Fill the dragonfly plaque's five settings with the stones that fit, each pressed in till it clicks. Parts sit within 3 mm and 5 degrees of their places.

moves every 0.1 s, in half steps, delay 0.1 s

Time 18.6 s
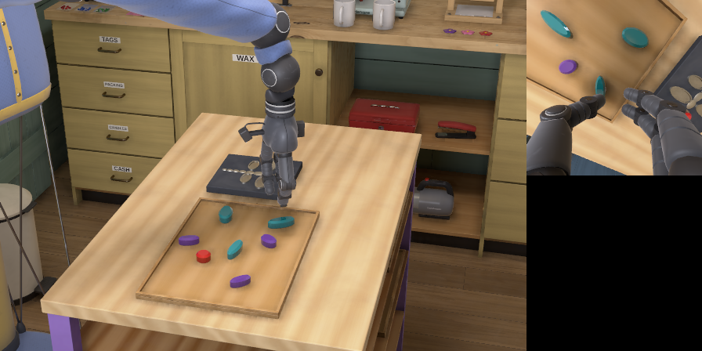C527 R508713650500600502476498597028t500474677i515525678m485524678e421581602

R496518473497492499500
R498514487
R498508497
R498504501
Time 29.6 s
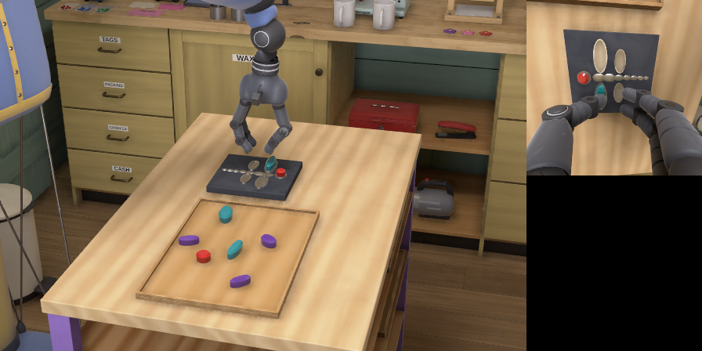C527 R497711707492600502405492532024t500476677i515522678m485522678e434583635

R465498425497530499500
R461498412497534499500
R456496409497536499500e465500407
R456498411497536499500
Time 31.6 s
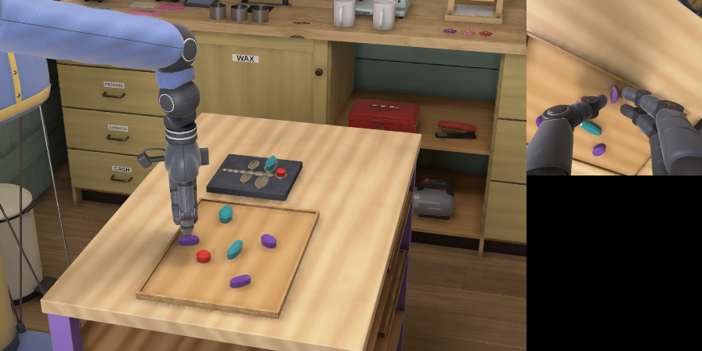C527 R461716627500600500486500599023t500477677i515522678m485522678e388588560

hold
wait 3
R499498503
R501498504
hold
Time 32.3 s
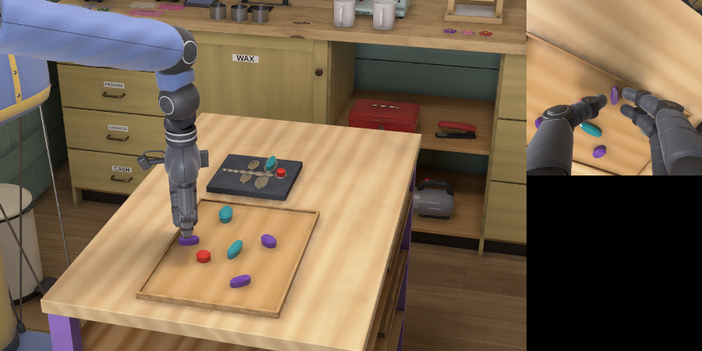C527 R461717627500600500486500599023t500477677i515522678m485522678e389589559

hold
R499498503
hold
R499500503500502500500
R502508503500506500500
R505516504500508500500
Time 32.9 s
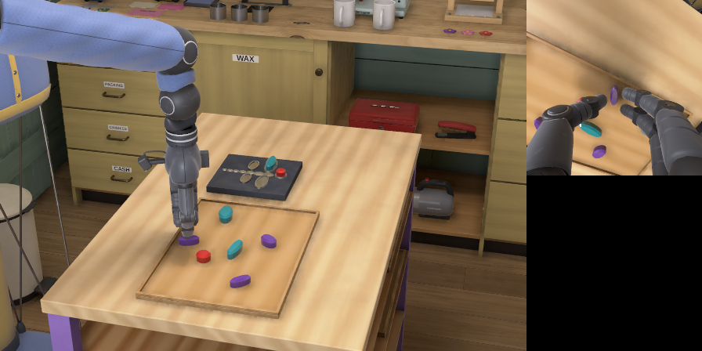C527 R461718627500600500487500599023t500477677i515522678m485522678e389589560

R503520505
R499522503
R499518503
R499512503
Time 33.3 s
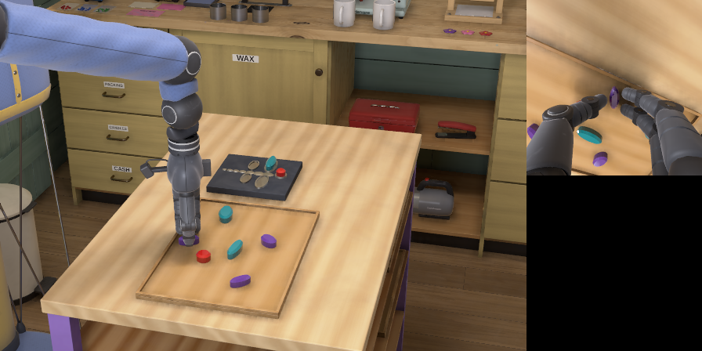C527 R461723627500600500490499600023t500477677i515522678m485522678e390593560

R499506503
R499502503
hold
R499498503t500504500i500495500m500496500
Rt500505500i500494500m500495500
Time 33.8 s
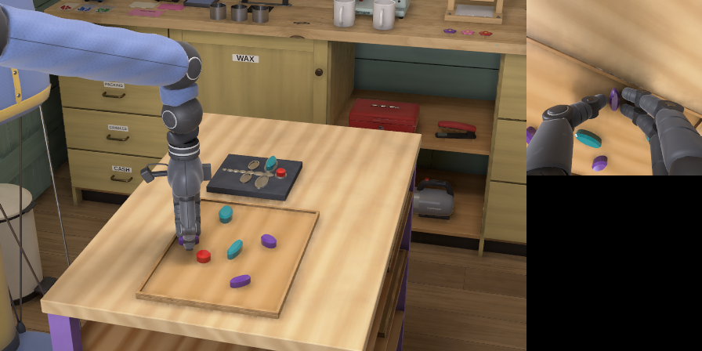C527 R461724627500600500490500600023t500477677i515522678m485522678e391594560

Rt500505500i500494500m500495500
Rt500505500i500494500m500495500
Rt500501500i500499500m500495500
Rt500503499i500497499m500498499
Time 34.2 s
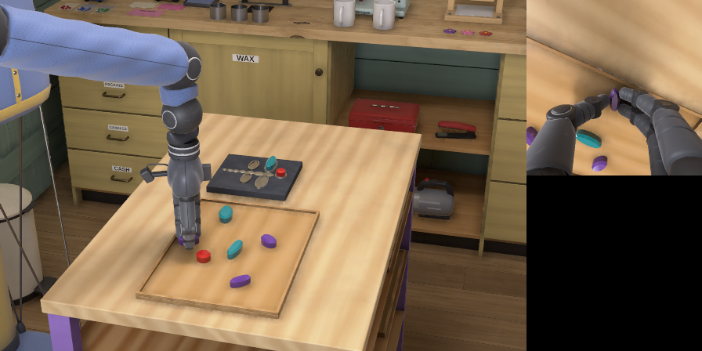C527 R461724627500600500490500600013t500481677i515517679m485517678e391594560

Rt500506497i500495498m500496498
Rt500509496i500493497m500495497
hold
Ri500493497m500494498
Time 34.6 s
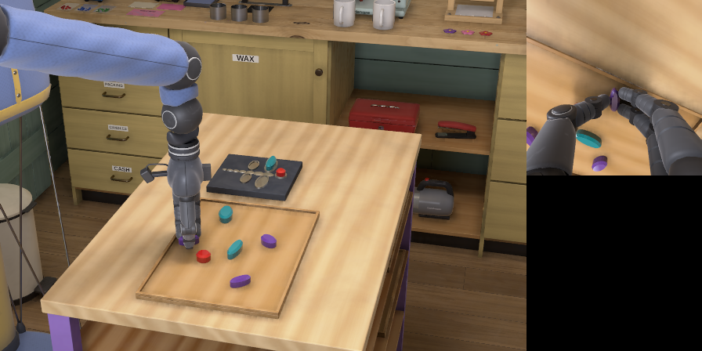C527 R461724627500600500490500600012t500482677i515516678m485516678e391594560

Rt500508497
hold
hold
R499478503
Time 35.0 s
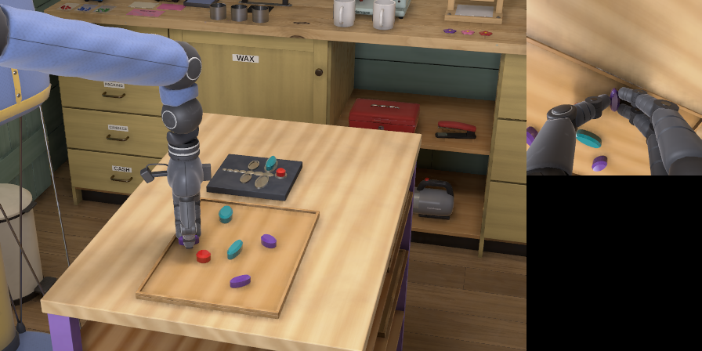C527 R461724627500600500490500600011t500482676i515516678m485516678e391594560

R501460504e497474502
R504454512498496501500
R507458527498490501500
R517464546500482500500
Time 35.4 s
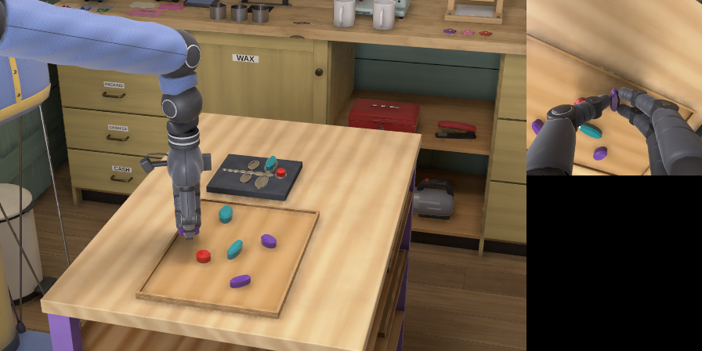C527 R462718628500600500489500599011t500482676i515516678m485516678e390589561

R523470562500476500500
R529478577500470500500
R533484589500464500500e556484563
R535490593500462500500
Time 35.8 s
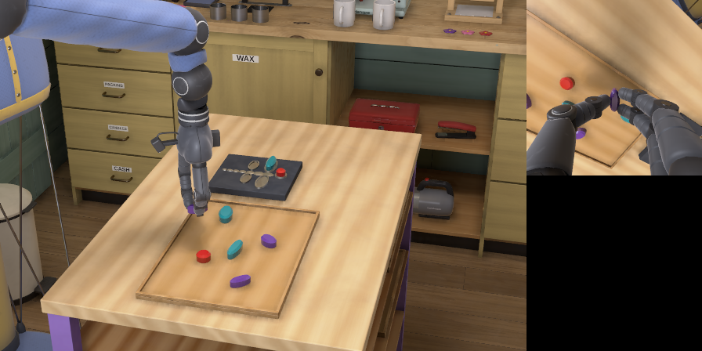C527 R467712641500600500472500596011t500482676i515516678m485516678e398586569

R534494595500462500500
R533498594500462500500
R534500591501462497500e552500571
R535498593501464497500e548496573
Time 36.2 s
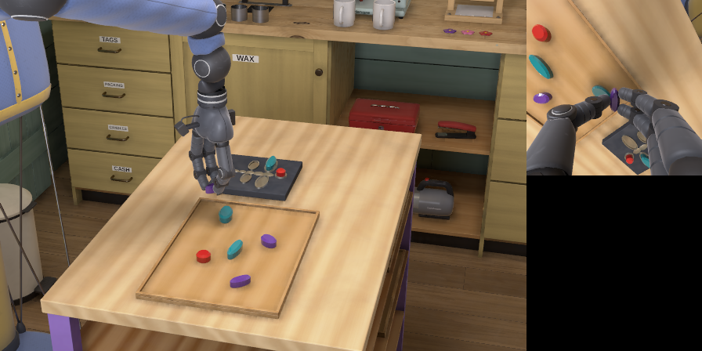C527 R475711661499600500445500584011t500482676i515516678m485516678e411583585

R535496593502464499500e547496579
R533498594500462500500
R535498593502462499500
R533498594502462499500
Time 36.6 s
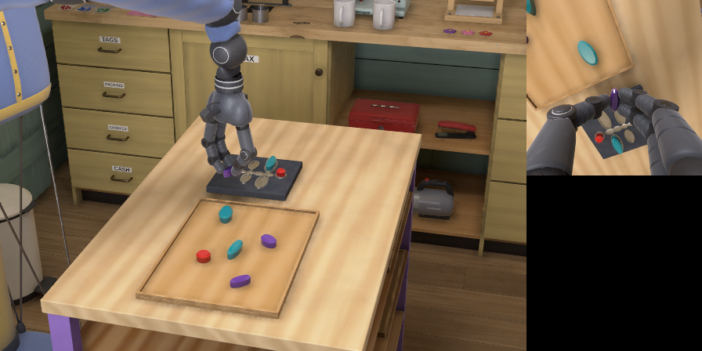C527 R483711680499600500424500565011t500482676i515516678m485516678e422582603

R534498591501464497500
R531500583499466498500e530496586
R527504574500470500500e526498579
R521510558502476499500
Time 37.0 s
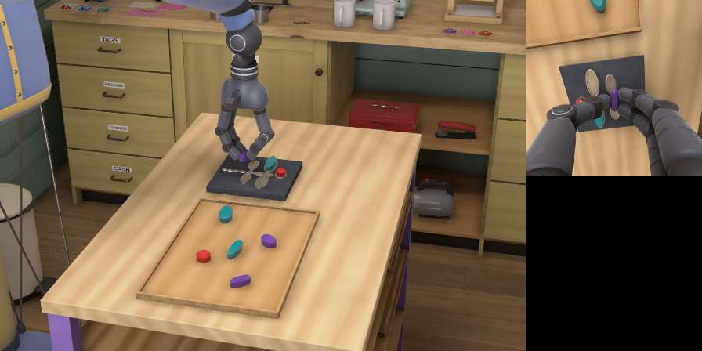C527 R491711700499600500409499542011t500482676i515516678m485516678e430581622

R515516543501482497500
R508516526501490497500
R505512514502494499500
R500508507
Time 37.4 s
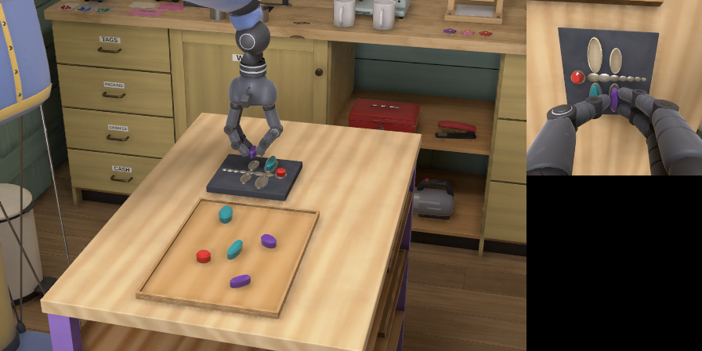C527 R495714710500600500404500528011t500482676i515516678m485516678e433583633

R497506502
hold
hold
hold
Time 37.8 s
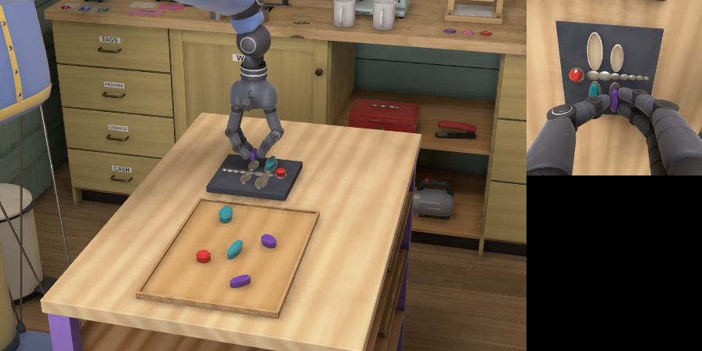C527 R495716710500600500404500527011t500482676i515516678m485516678e434584633

hold
hold
R497498499
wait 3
R497504499499502498500
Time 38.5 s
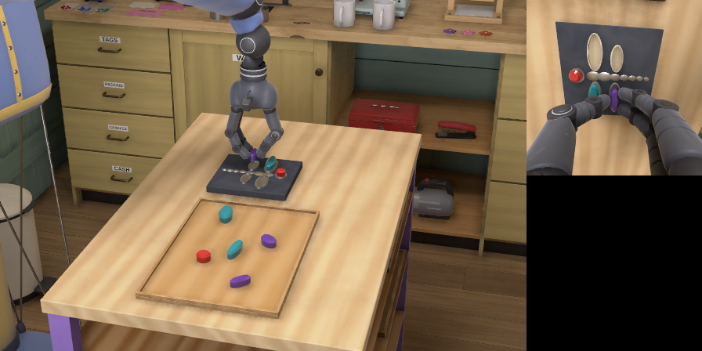C527 R495716710500600500404500527011t500482676i515516678m485516678e433584633

R498512497499504498500
R497516499500504500500
R498516501
R498512501
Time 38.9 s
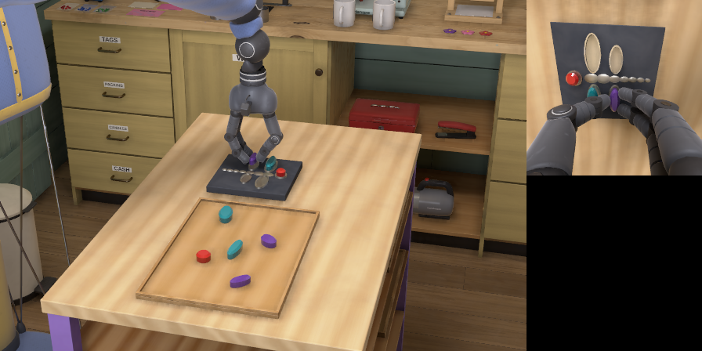C527 R495719710500600500404500529011t500482676i515516678m485516678e434586633

R500508500
R498504501
R498502501t500506498i500495498m500495498
Rt500502499i500498499m500498499
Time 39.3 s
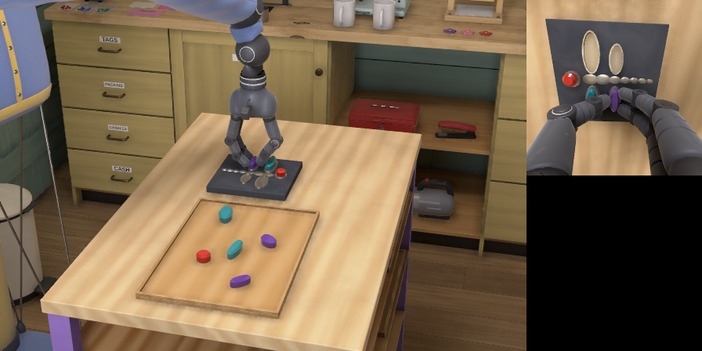C527 R495721710500600500404500529011t500483676i515516678m485516678e434588633

Rt500499500i500501500m500501500
Rt500497500i500502500m500502500
Rt500496500i500502500m500502500
hold
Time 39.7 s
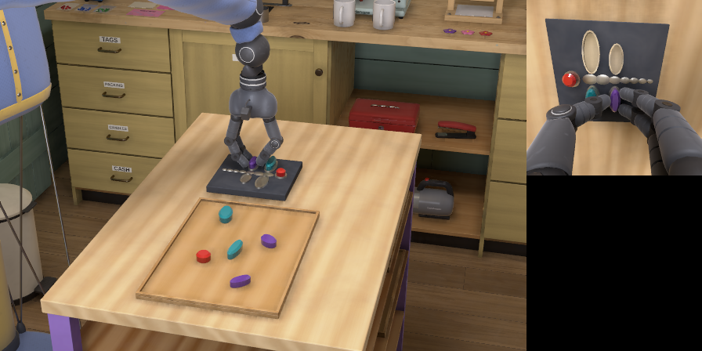C527 R495721710500600500404500529013t500483676i515518678m485519678e434588633

Rt500496501m500501500
Rt500495502
hold
Rt500494502
R500500500t500493502
R500498500
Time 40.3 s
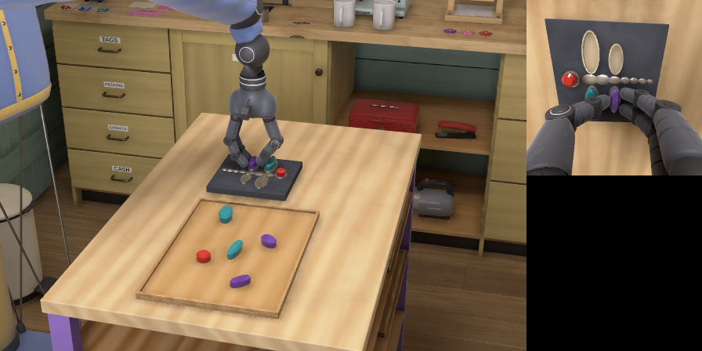C527 R494721710500600500404500529015t500482675i515519678m485520678e434588633

R500486500t500492503
R500472500
R494468502501500504500t500493502
R486472505501500509500t500499500i500501500
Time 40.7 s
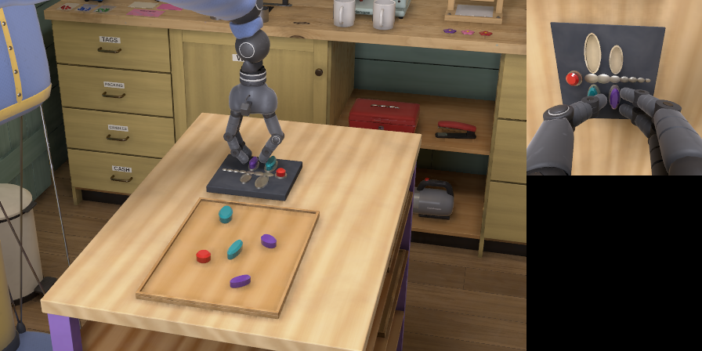C527 R494718710500600500404500529022t500475678i515519678m485520678e434586632

R477484509502500510500t500503499
R472496509504500512500t500504499
R480506506
R492512503
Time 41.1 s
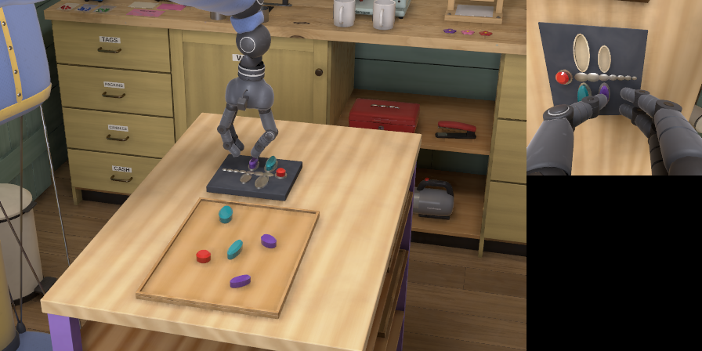C527 R490716711492600502405492529020t500477677i515520678m485520678e434586632

R497516502
R497518502
R495526503
R495532503
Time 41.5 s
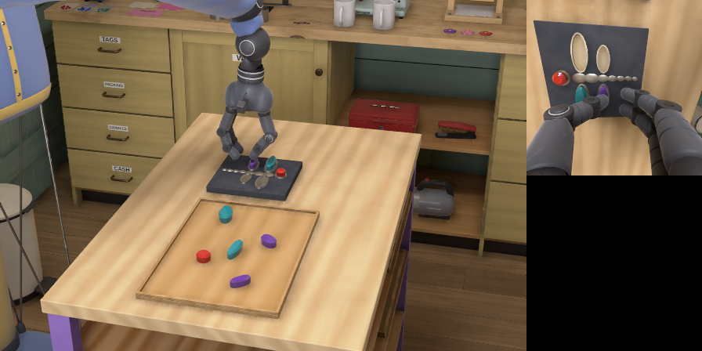C527 R490718711493600502405493529018t500480676i515520678m485520678e434587632

R493532505
hold
Rt500495504
hold
R489524505t500488505i500505500m500505500
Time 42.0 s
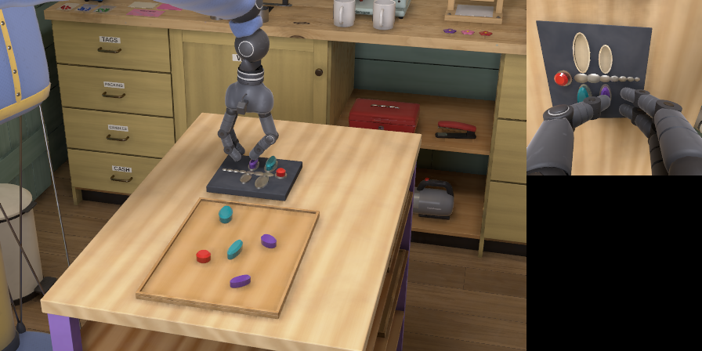C527 R491718711495600501405494529015t500482674i515520678m485520678e434588632

R489502505t500486506e502502506
R490476502t500485506
R496462491t500487504
R497458475t500498500
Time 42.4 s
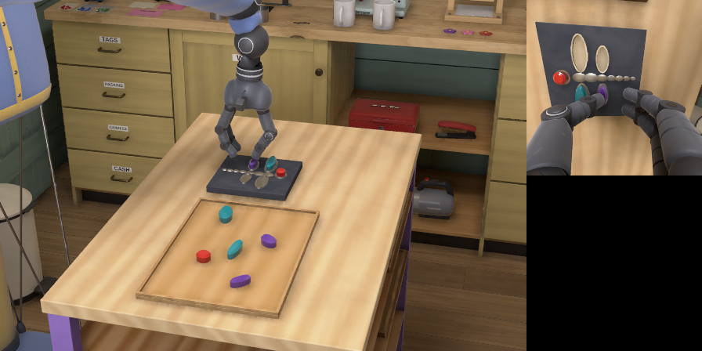C527 R489715711493600502405492529033t500469679i515524678m485524678e434585632

R494472453500502500500t500505498
R495488433t500506498
R495498416499502498500t500504498
R496500403499504498500
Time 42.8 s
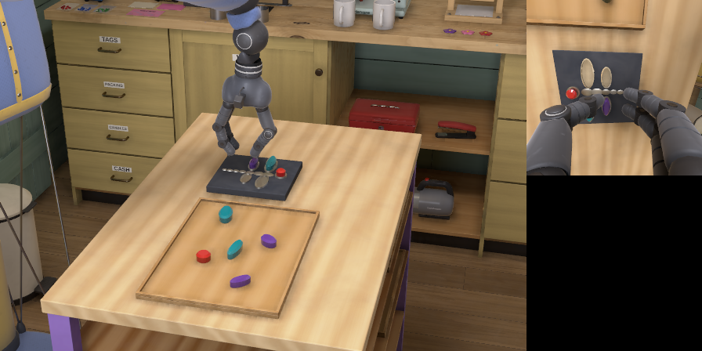C527 R489711699493600502405493530030t500472678i515525678m485525678e430581624

R493498398499504498500t500501499e469490427
R492498401499504498500e467488431
R492498401498504497500e466490433
R494498400
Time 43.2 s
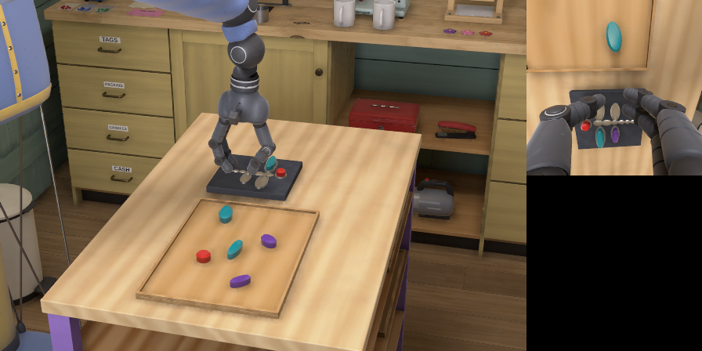C527 R487711677495600502406494533028t500474677i515525678m485525678e423579608

R495498401499504498500
R495500401499504498500
R495498401498504497500
R495498401e461492447
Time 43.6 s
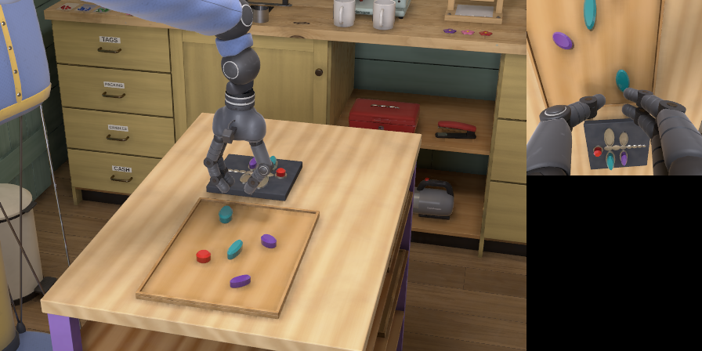C527 R486711654497600501407496536028t500474677i515525678m485525678e415577593

R495498401498502497500
R496498403498504497500
R495504411499504498500
R495510423499504498500
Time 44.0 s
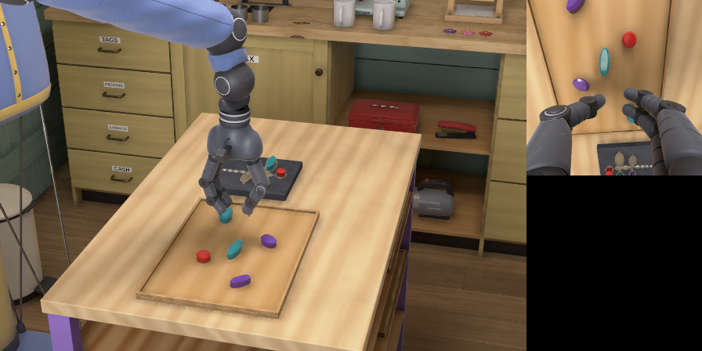C527 R485711632499600501407499538028t500474677i515525678m485525678e405576581

R497516439
R498518455e490508485
R499518474e497510492
R499512488
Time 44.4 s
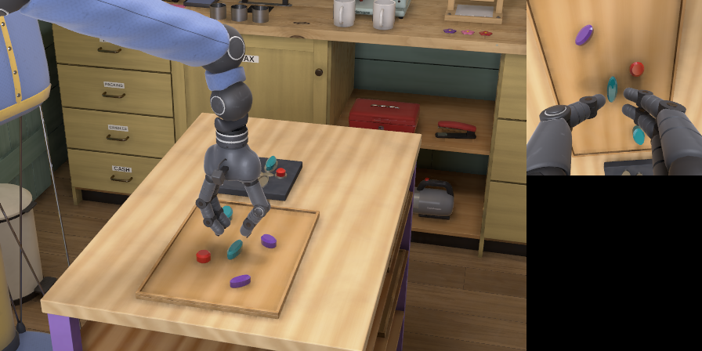C527 R485715619499600501408499539028t500474677i515525678m485525678e400578574

R498508497
R498504501499502498500
R498502501
hold
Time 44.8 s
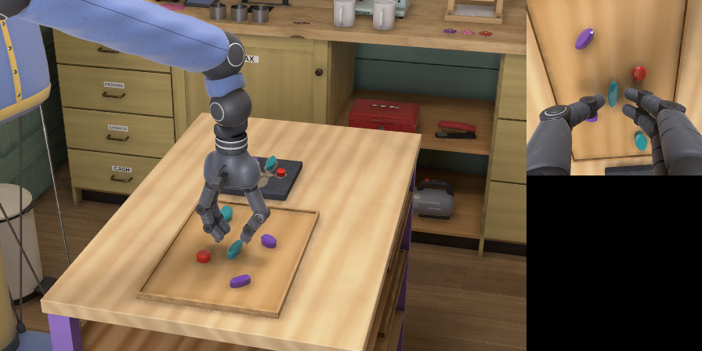C527 R484717618500600500408500540028t500474677i515525678m485525678e400579573

hold
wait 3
R501496504
R502496506
R501498504
